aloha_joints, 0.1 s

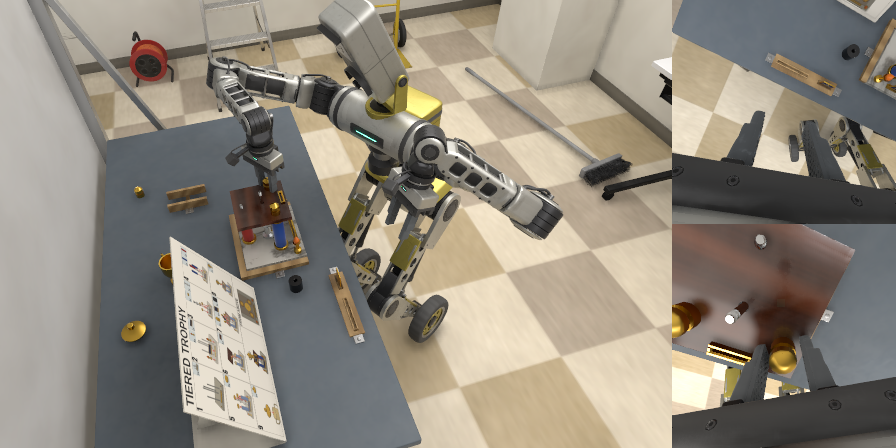R joints 113 45 -94 119 -70 93 70, 355 -147 168, 0 0 -100, 7 -100 0, 34. L joints 120 73 -73 120 -67 109 37, 333 288 293, 28 -9 -95, -29 -96 0, 42. Torso joints 274. Base. Camera 943 733 1106, -47 -49 -73, -69 72 -4
[2.096, 1.266, -1.275, 2.093, -1.172, 1.909, 0.643, 0.38, 1.978, 0.783, -1.645, 2.075, -1.217, 1.619, 1.223, 0.31, 0.274, 0.000, 0.000, 0.000]

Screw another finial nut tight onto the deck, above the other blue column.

[2.095, 1.267, -1.276, 2.095, -1.173, 1.907, 0.644, 0.38, 1.930, 0.785, -1.594, 2.078, -1.239, 1.648, 0.755, 0.31, 0.275, 0.000, 0.000, 0.000]
